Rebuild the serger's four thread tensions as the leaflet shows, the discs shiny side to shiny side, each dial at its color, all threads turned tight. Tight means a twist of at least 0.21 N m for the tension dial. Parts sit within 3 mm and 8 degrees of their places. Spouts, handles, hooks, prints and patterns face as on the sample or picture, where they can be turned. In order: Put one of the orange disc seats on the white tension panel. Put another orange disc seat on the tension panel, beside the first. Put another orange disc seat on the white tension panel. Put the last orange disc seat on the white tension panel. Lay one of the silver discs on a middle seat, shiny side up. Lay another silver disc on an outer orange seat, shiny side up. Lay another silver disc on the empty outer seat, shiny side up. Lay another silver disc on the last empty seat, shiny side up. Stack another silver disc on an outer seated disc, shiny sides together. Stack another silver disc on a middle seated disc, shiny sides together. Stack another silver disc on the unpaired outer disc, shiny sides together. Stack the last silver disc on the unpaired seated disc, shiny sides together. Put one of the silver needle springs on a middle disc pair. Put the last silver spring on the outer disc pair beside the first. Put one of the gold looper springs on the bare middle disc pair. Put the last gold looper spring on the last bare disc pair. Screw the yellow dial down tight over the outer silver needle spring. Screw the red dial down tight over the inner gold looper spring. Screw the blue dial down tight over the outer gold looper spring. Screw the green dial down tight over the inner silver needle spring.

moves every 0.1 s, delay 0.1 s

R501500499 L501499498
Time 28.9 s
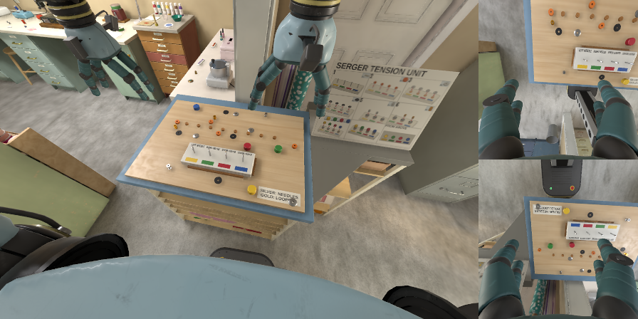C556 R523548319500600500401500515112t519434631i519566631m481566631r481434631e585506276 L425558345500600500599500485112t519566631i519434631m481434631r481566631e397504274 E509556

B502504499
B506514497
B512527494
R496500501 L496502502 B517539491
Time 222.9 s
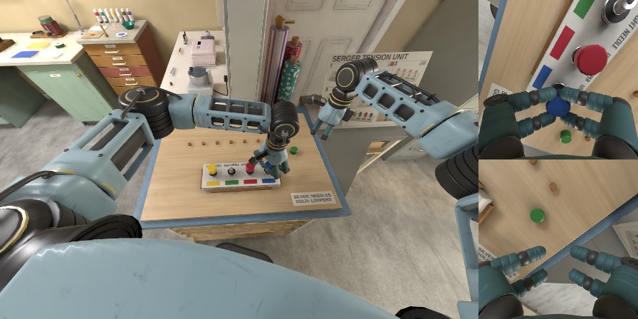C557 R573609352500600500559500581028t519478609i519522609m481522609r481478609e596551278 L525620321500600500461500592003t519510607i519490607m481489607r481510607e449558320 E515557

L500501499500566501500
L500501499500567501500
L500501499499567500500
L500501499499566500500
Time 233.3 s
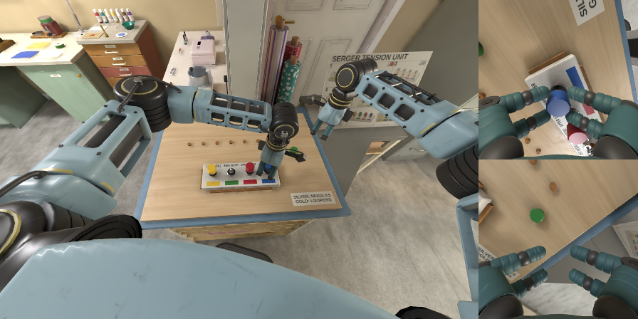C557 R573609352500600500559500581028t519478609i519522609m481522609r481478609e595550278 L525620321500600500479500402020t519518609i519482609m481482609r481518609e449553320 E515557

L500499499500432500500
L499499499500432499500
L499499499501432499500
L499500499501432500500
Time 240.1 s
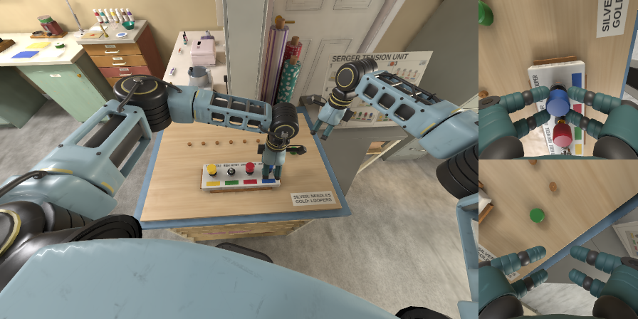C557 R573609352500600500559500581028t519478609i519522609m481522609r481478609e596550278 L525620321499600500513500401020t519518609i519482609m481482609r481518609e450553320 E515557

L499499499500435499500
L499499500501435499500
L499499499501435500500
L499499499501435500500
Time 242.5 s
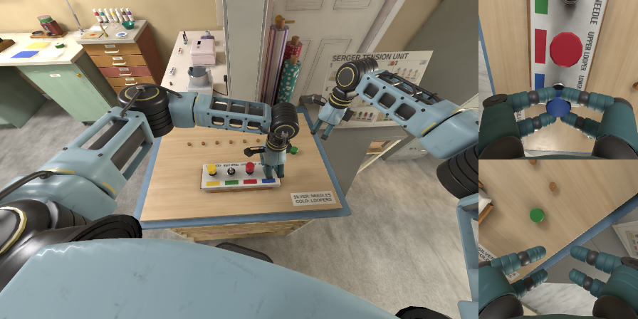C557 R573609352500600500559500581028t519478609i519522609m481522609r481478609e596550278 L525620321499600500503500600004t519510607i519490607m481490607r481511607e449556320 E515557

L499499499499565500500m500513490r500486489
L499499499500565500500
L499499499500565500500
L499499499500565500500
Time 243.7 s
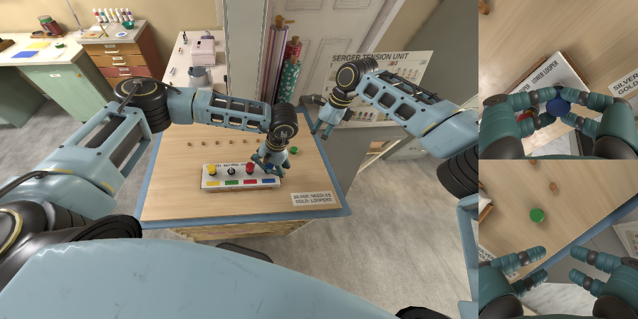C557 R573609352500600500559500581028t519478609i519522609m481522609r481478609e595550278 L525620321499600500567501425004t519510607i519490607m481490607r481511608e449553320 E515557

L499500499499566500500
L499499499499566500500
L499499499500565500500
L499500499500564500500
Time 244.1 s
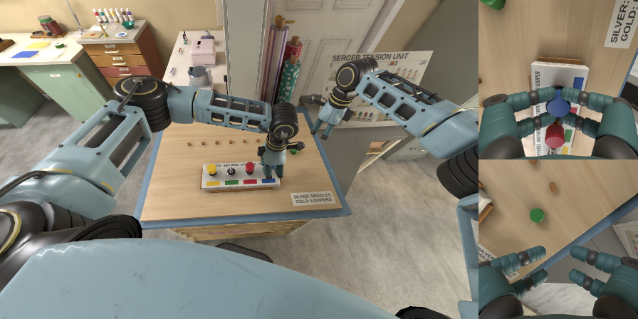C557 R573609352500600500559500581028t519478609i519522609m481522609r481478609e595550278 L525620321500600500493500400004t519510607i519490607m481490607r481511608e449553320 E515557

L499500499500559500500
L499499499500552501500
L499499499500543501500
L499499499500534500500
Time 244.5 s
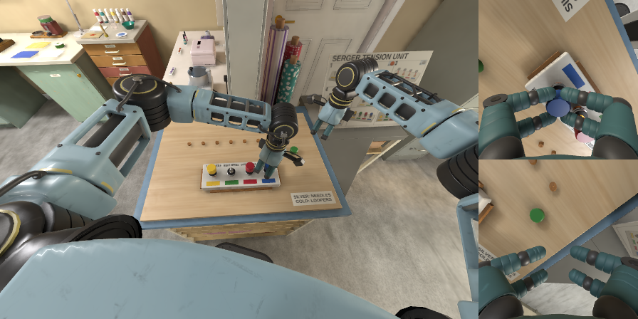C557 R573609352500600500559500581028t519478609i519522609m481522609r481478609e595550278 L525620321500600500431500428004t519510607i519490607m481490607r481511608e450552320 E515557

L499499499500521500500
hold
hold
L499499499500502500500
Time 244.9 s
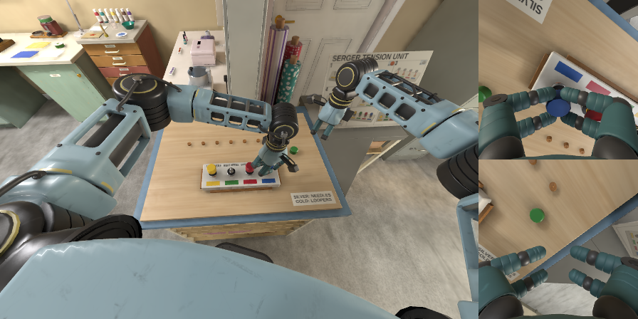C557 R573609352500600500559500581028t519478609i519522609m481522609r481478609e595550278 L525620321500600500416500446004t519510607i519490607m481491607r481511608e449552320 E515557

hold
hold
R495503498500486500500i500499500 Lm500512490
R491508498500472500500t500502499i500496498m500497498r500503498 L499498499t500497497i500508494m500507494r500491493
R488511497500462500500t500501500i500499500m500499500r500501500e495503503 Lt500505500i500497499m500496499r500502498
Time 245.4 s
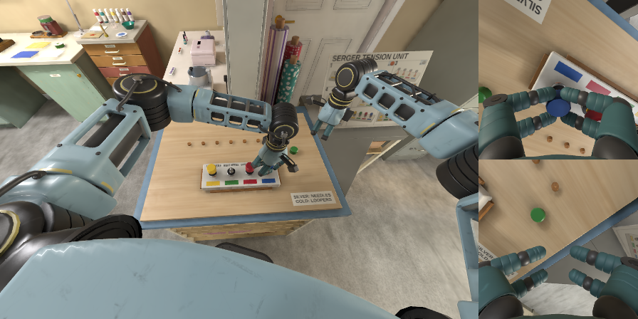C557 R572610351500600500547500588027t519478609i519521609m481521608r481478608e595551278 L525620321500600500416500446004t519510607i519490607m481490607r481511608e449552320 E515557

R487511497500459500500t500503499i500496498m500496498r500504498 L499497499t500510502i500489501m500488501r500510501
R486511497500458500500t500500501i500500501m500501501r500499501 L499489499500501500500t500511502i500488502m500487502r500512501
R487511497500458500500t500502499i500496499m500497499r500503499 L498480500500499500500t500509502i500489502m500488502r500511502
R487512497500458500500t500500501i500501501m500501501r500500501 L491471509500495500500t500504501i500496501m500495501r500505501
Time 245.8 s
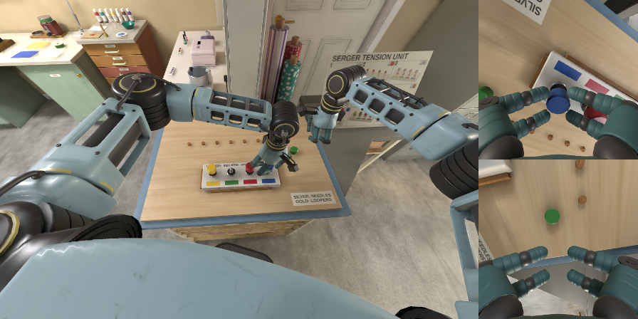C557 R568614351500600500498500600023t519480609i519519608m481520608r481480608e594552279 L525617321500600500416500446027t519522609i519479609m481478609r481521609e449551320 E515557

R487512497500458500500r500500501 L482467519500491500500t500501500m500499500r500501500e483483501
R487512498500459500500m500501501 L471473531500488500500m500501500e475486501
R487512498500459500500 L464483539500486500500t500499500e468490499
R487512497500459500500e493504504 L459492543500486500500
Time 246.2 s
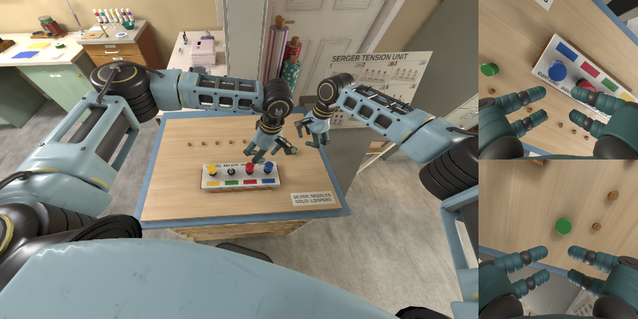C557 R563619350500600500444500583024t519480609i519520609m481520609r481480609e592554280 L515607333500600500425500434028t519522609i519478609m481477609r481523609e441545321 E515557

R487512497500458500500 L458496545500486500500
R488511498501458500500 L458496545500486500500
R489513497500458500500 L458499544500486501500
R489513497500458500500 L458498544500486501500
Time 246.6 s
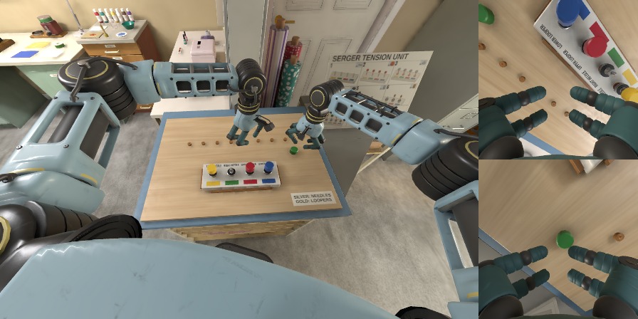C557 R559624350500600500410500544024t519480609i519520609m481520609r481480609e591556280 L500607349500600499437500422028t519522609i519478609m481478609r481523609e431545319 E515557

R490513498500459500500 L459498544501486501500
R492514498500461500500 L459498545501486500500
R494513498500466500500e493503503 L459498544501486500500
R497509498500477500500e495502502 L460499543501486500500
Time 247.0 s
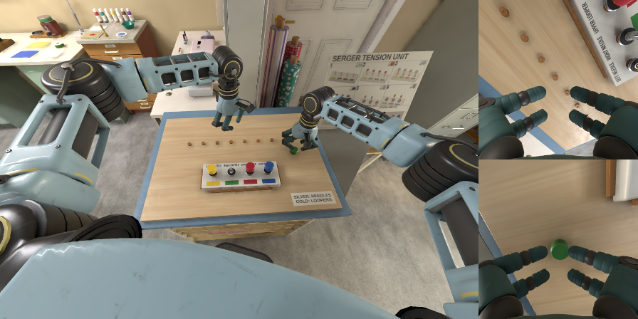C557 R556629349500600500400500504024t519480609i519520609m481520609r481480609e588559281 L487606363500600499450500414028t519522609i519478609m481478609r481523609e425545318 E515557

R498504498 L463501540501487501500
L471505531501490501500
L481509521501493501500
L491508510
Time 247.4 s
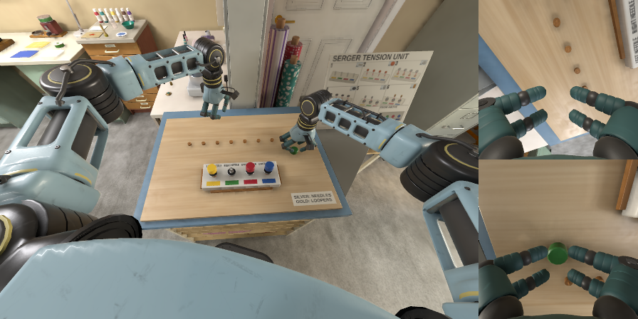C557 R556630349500600500400500494024t519480609i519520609m481520609r481480609e588559281 L476608375500600499462499408028t519522609i519478609m481478609r481523609e425547318 E515557

L497504503
hold
hold
hold
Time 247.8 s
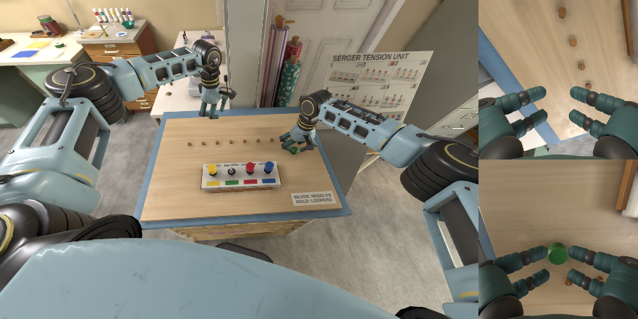C557 R556630349500600500400500494024t519480609i519520609m481520609r481480609e588559281 L475609377500600500463500407028t519522609i519478609m481478609r481523609e425547318 E515557

hold
R501499499 L501499498
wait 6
R501506498
R501512498t500505500i500495500m500495500r500505500
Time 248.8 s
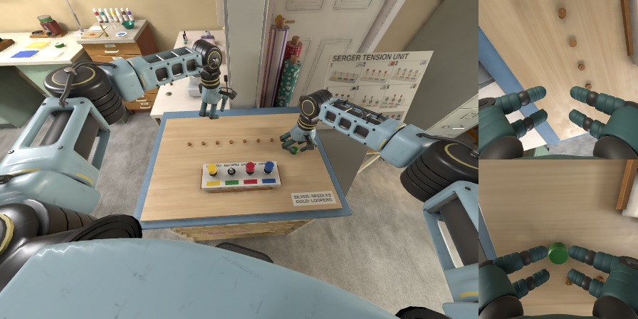C557 R556631349500600500400500494023t519480609i519520609m481520609r481480609e588559281 L476609376500600500463500407028t519522609i519478609m481478609r481523609e425547318 E515557

R501514498
R500512499t500505500i500495500m500495500r500505500
R500507499t500505500i500495500m500495500r500505500
R500504499t500505500i500495500m500495500r500505500
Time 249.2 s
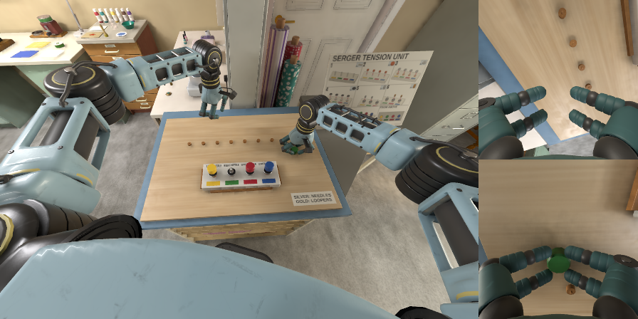C557 R556635349500600500400500494010t519487609i519514609m481514609r481487609e587561281 L476609376500600500463500407028t519522609i519478609m481478609r481523609e425547318 E515557

Rt500505500i500495500m500495500r500505500
Rt500502498i500497498m500497498r500503498
Rt500505495i500492493m500492493r500508493 L501499499
R500502499t500508492i500486488m500487488r500513488
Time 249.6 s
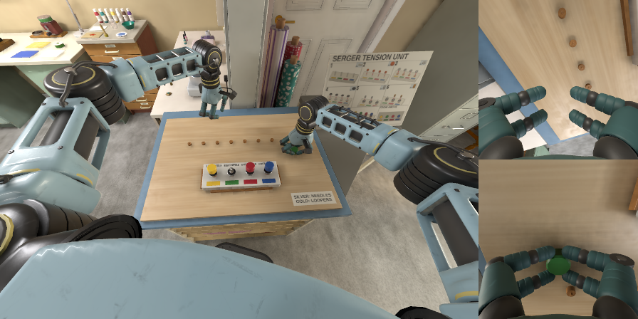C557 R556635349500600500400500494005t519490608i519511608m481511607r481489608e587561281 L476609376500600500463500407028t519522609i519478609m481478609r481523609e426547318 E515557

Rt500508493m500486489r500514489
R500501498m500488491r500512490
R501501498t500507495r500512491
hold
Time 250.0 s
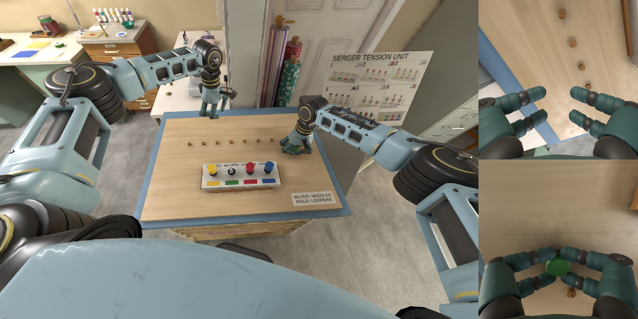C557 R556635350500600500400500494004t519490607i519510607m481511607r481490607e587562281 L476609376500600500463500407028t519522609i519478609m481478609r481523609e426547318 E515557

R501495499
R499487498500498500500
R494473496500489500500
R485463491500479500500
R471462484500470500500
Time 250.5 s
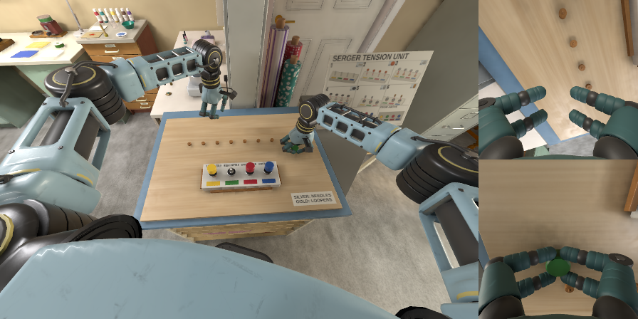C557 R555630349500600500401500487003t519490607i519510607m481511607r481490607e589558281 L476609376499600500463500407028t519522609i519478609m481478609r481523609e426547318 E515557

R457468478500464500500e497484504
R448475474500461500500e491487506
R444480472500459500500e485489509
R442482471499459501500
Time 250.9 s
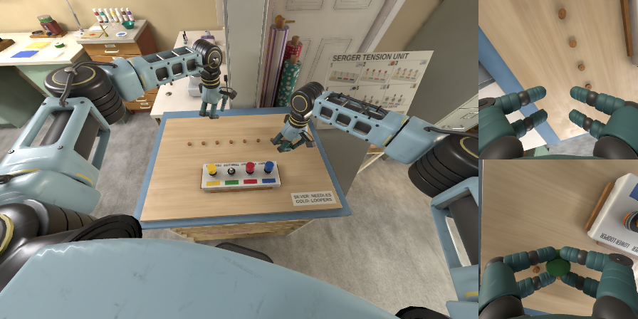C557 R540619342501600501415501447003t519490607i519510607m481511607r481490607e587553282 L476609376500600500463500407028t519522609i519478609m481478609r481523609e426547318 E515557

R442484471499459501500
R442483471499460501500
R443484471500460500500
R443484471500460500500
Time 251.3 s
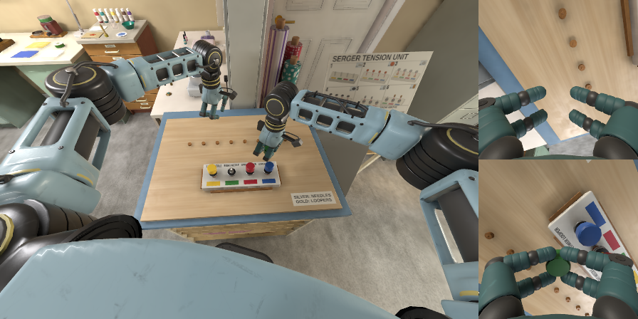C557 R520613332500600500452500412003t519490607i519510607m481511607r481490607e579551286 L476609376499600500463500407028t519522609i519478609m481478609r481523609e426547318 E515557

R443485471500459500500e464493510
R444493472500460501500e464495508
R449503474500462501500
R465515482500470501500
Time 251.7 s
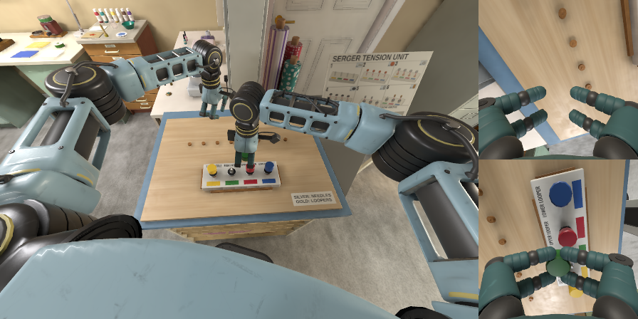C557 R497610321500600501505501400003t519490607i519510607m481511607r481490607e567549289 L476609376500600500463500407028t519522609i519478609m481478609r481523609e426547318 E515557

R482520490500479500500t500506496r500512490
R495517496
R500508498500496501500
hold
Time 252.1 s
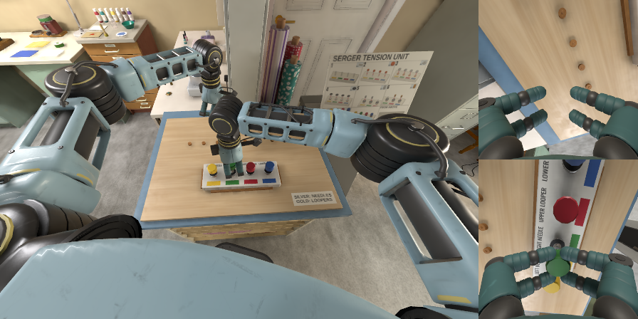C557 R493615319500600500523500403004t519490607i519510607m481511607r481490607e563552289 L476609376500600500463500407028t519522609i519478609m481478609r481523609e426547318 E515557

hold
hold
hold
hold
hold
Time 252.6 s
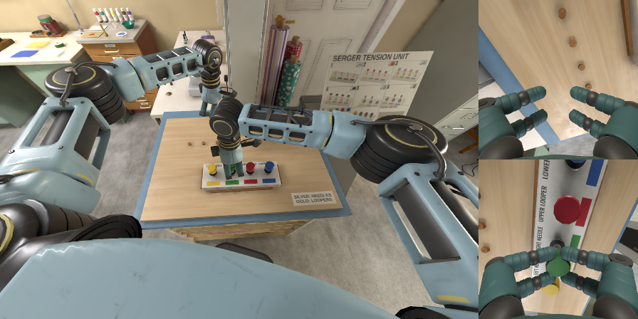C557 R492615319500600500524500403004t519490607i519510607m481511607r481490607e563552289 L476609376500600500463500407028t519522609i519478609m481478609r481523609e426547318 E515557

hold
R500501499
R500502500
R500504500
R500505500
R501506499
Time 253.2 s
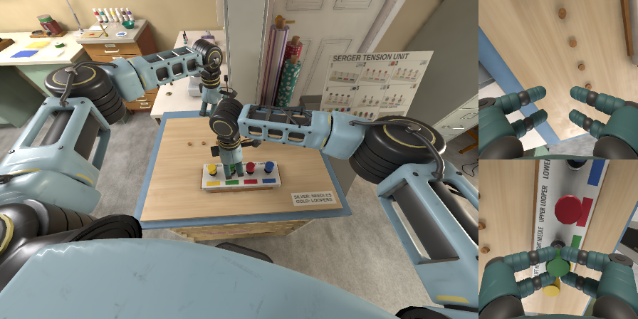C557 R492616319500600500524500403004t519490607i519510607m481511607r481490607e563553289 L476609376500600500463500407028t519522609i519478609m481478609r481523609e426547318 E515557

R501505499
R501504498
R500503499
R500502499
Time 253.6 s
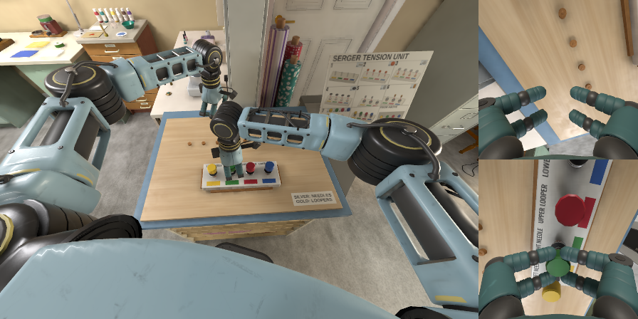C557 R492618319500600500524500403004t519490607i519510607m481511607r481490607e562554289 L476609376500600500463500407028t519522609i519478609m481478609r481523609e426547318 E515557

R501501499
R501501499
hold
R500501499
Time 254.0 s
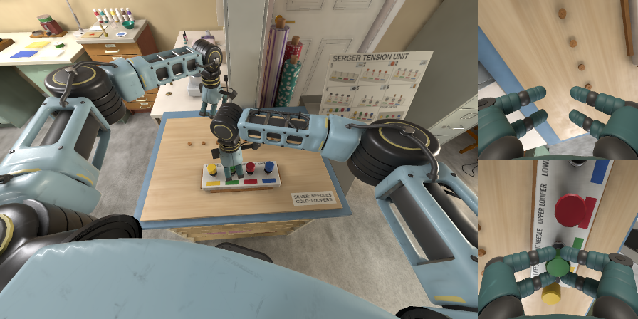C557 R492619319500600500524500403004t519490607i519510607m481510607r481490607e562554289 L476609377500600500463500407028t519522609i519478609m481478609r481523609e426547318 E515557

hold
hold
R500500499500523500500
R500500499500546500500
R501500499500563500500e499501500
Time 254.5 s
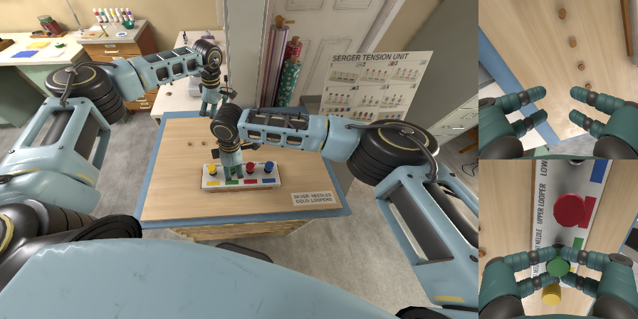C557 R492619320500600500510500401004t519490607i519510607m481510607r481490607e562555289 L476609377500600500463500407028t519522609i519478609m481478609r481523609e426547319 E515557

R501500499500567500500
R501500499500568500500
R501500499500568500500
R501500499499568500500e498503500
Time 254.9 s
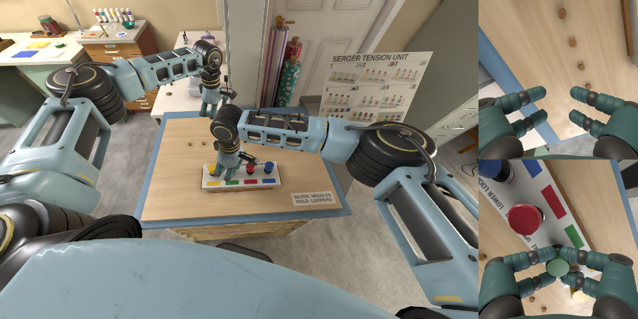C557 R492620320500600501428500431004t519490607i519510607m481510607r481490607e562556289 L476609377500600500463500407028t519522609i519478609m481478609r481523609e426547319 E515557

R501500499500567500500
R501500499500567501500
R501500499500567501500e500503500
R501500499500568501500
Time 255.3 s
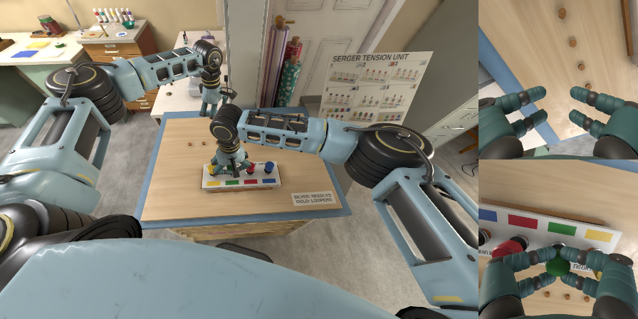C557 R492620319500600501400500496004t519490607i519510607m481510607r481490607e563557289 L476609377500600500463500407028t519522609i519478609m481478609r481523609e426547319 E515557

R501500499500568500500
R501500499500568500500
R501500499500568500500t500506497r500513489e500504499
R501500499500568501500
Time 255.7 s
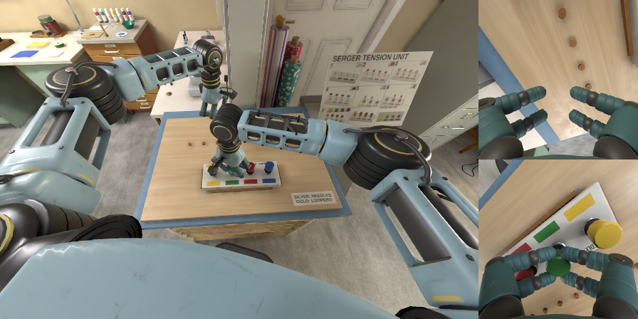C557 R492620319500600500430500571004t519490607i519510607m481510607r481490607e562558289 L476609377500600500463500407028t519522609i519478609m481478609r481523609e426547319 E515557

R501500499500567501500
R501500499500567501500e501505499
R501500499500567500500
R501500499500568500500
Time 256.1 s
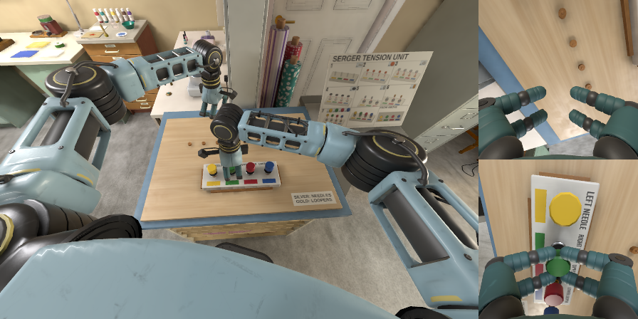C557 R492620319500600500514500599004t519490607i519510607m481510607r481490607e562560288 L476609377500600500463500407028t519522609i519478609m481478609r481523609e426547318 E515557

R501500499500568500500e500505499
R501500499500568500500
R501500499500568500500
R501500499500568500500
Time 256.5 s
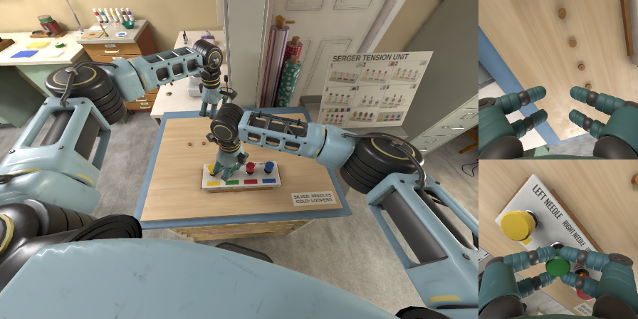C557 R492620320500600500576501564004t519490607i519510607m481510607r481490607e563562288 L476609377500600500463500407028t519522609i519478609m481478609r481523609e426547319 E515557

R501500499500564500500t500505497i500491493m500491493r500510492e499505499
R501500499500545499500t500502499i500497498m500497498r500504498
R500499499500524499500t500499500i500501500m500501500r500499500
Rt500497500i500503500m500503500r500497500
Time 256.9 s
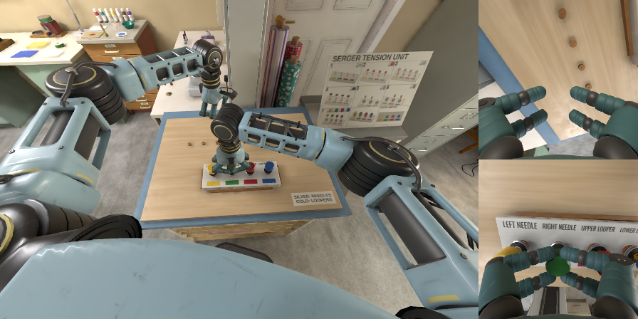C557 R492620320500600500600500502005t519490608i519510607m481511607r481489607e562563288 L476609377500600500463500407028t519522609i519478609m481478609r481523609e426547319 E515557

Rt500495500i500505500m500505500r500495500
R501500499t500494501i500506501m500506501r500494501
R501500499501500500500t500494501i500506501m500506501r500494501
Rt500497501i500504501m500504501r500496501
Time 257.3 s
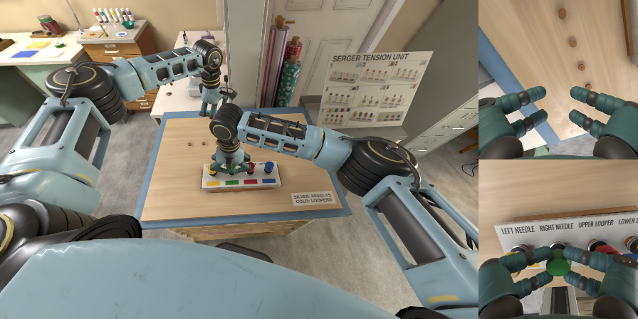C557 R492620320500600500600500498016t519484608i519516608m481517608r481484608e562563288 L476609377500600500463500407028t519522609i519478609m481478609r481523609e426547318 E515557

Ri500502501m500501501r500499501
R501499498500496500500i500500501m500499501
R501499498500477500500
R500499499500455500500
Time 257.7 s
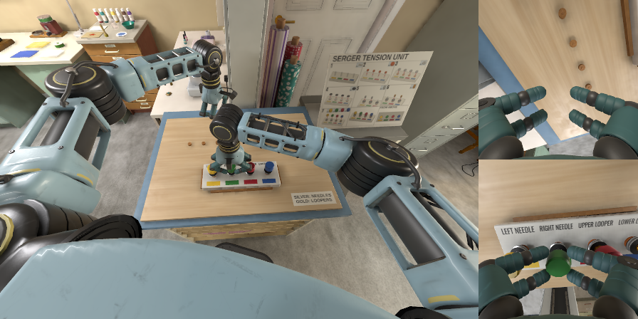C557 R492620319500600500600500501021t519482609i519518609m481518609r481482609e562563288 L476609376500600500463500407028t519522609i519478609m481478609r481523609e426547318 E515557

R500499499500439500500
R500499499500434500500e501493501
R501499498500432500500
R501499498500432500500
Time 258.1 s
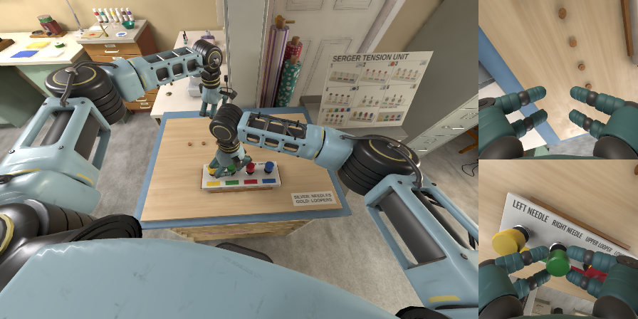C557 R492620319500600501575500566020t519482609i519518609m481518609r481482609e562561288 L476609376500600500463500407028t519522609i519478609m481478609r481523609e426547318 E515557

R501499499500432500500e500494501
R501499499500432500500
R501500499500432500500
R501500499500432500500
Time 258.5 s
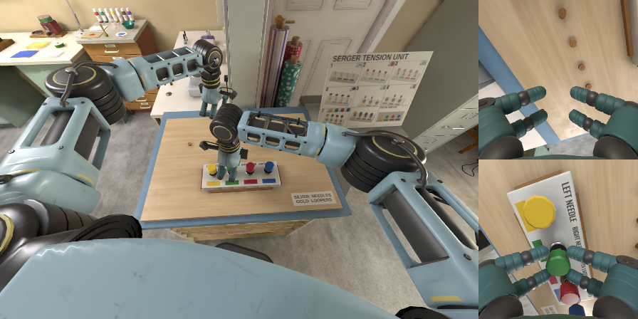C557 R492620319500600501491499600020t519482609i519518609m481518609r481482609e563559288 L476609376500600500463500407028t519522609i519478609m481478609r481523609e426547318 E515557

R501499499500432500500e500494501
R501499499500432500500
R501499499500432500500
R501499499500432499500
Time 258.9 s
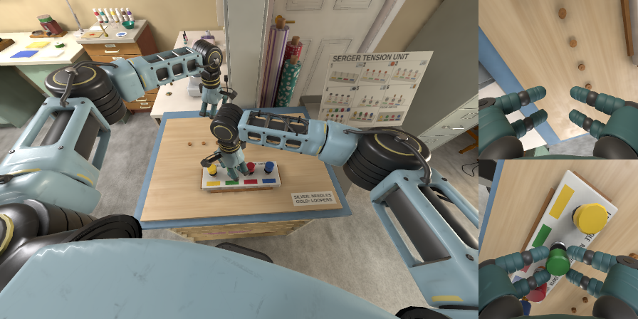C557 R492619319500600500427499568020t519482609i519518609m481518609r481482609e563558289 L476609376500600500463500407028t519522609i519478609m481478609r481523609e426547318 E515557

R501499499500432499500e497495501
R500499498500432500500
R500499498500432500500
R500499498500432500500
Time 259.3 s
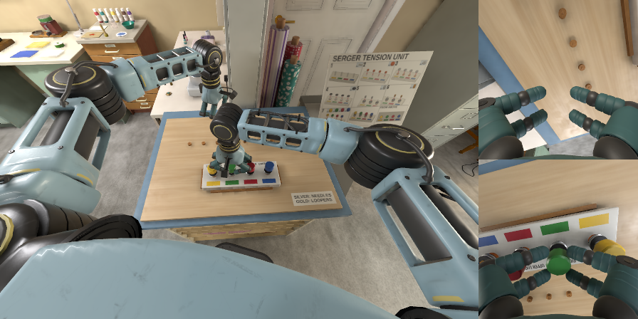C557 R492619319500600500400500492020t519482609i519518609m481518609r481482609e562556289 L476609376500600500463500407028t519522609i519478609m481478609r481523609e426547318 E515557

R501499499500432500500e500496500
R501500499500432500500
R501499499500432500500
R501499499500432500500
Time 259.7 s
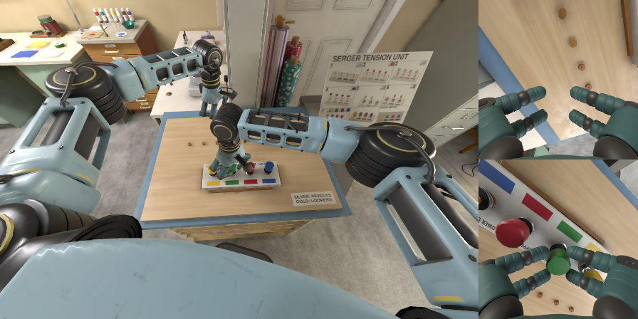C557 R492620319500600500447500415020t519482609i519518609m481518609r481482609e562556289 L476609376500600500463500407028t519522609i519478609m481478609r481523609e426547318 E515557

R501499499501432500500e498497501
R500499498501432500500
R500499498501432500500
R500499498500436500500t500505500i500495500m500495500r500505500
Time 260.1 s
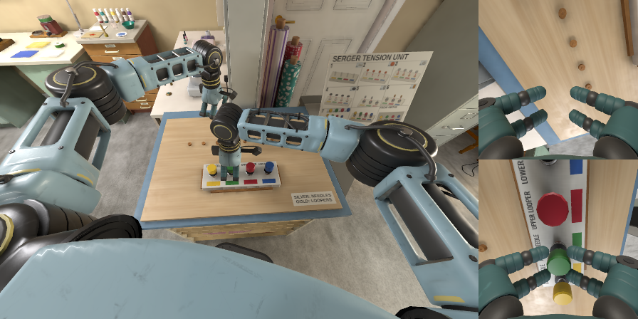C557 R492619319500600500517500401020t519482609i519518609m481518609r481482609e562555289 L476609376500600500463500407028t519522609i519478609m481478609r481523609e426547318 E515557

R501500499500454500500e500498500
R501500499500475500500t500505500i500495500m500495500r500505500
Rt500505500i500495500m500495500r500505500
R501500499t500503500i500499500m500501500r500505500
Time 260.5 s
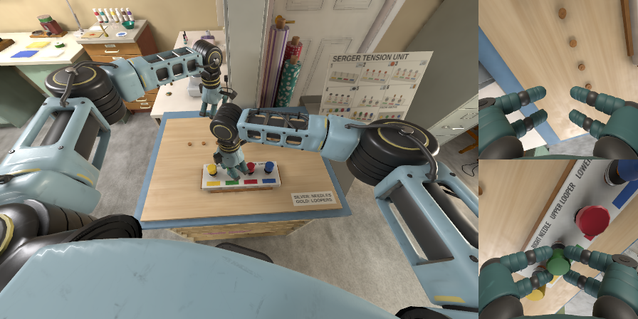C557 R492619319500600500564500423011t519487609i519514609m481513609r481487609e562554289 L476609376500600500463500407028t519522609i519478609m481478609r481523609e426547318 E515557

Rt500503498i500494496m500495496r500505496
R501501499500504500500t500506494i500488490m500489491r500510491
R501501498500523500500t500509492i500484486m500484487r500514487
R501500499500545500500t500507494i500486488m500486489r500513489
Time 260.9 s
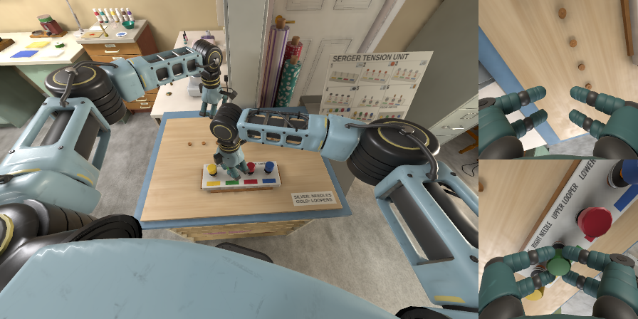C557 R492620319500600500562500421005t519490607i519511608m481511607r481490608e562554289 L476609377500600500463500407028t519522609i519478609m481478609r481523609e426547318 E515557

R501499499500561500500i500487490m500487491e499501500
R501499499500567500500
R501499499500568500500
R501499499500568500500
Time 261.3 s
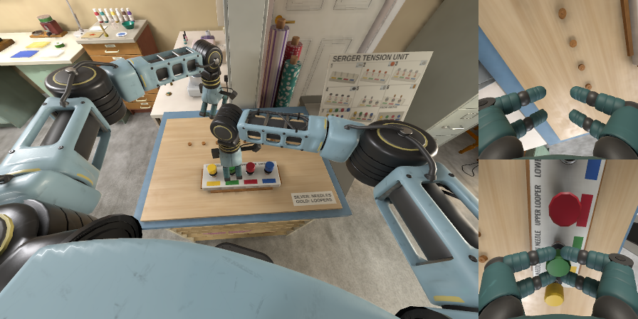C557 R492620319500600500495500400004t519490607i519510608m481510607r481490608e562555289 L476609377500600500463500407028t519522609i519478609m481478609r481523609e426547318 E515557

R501499499500568500500e499502500
R501499499500568500500
R501499499500568500500
R501499499500568500500e499502500
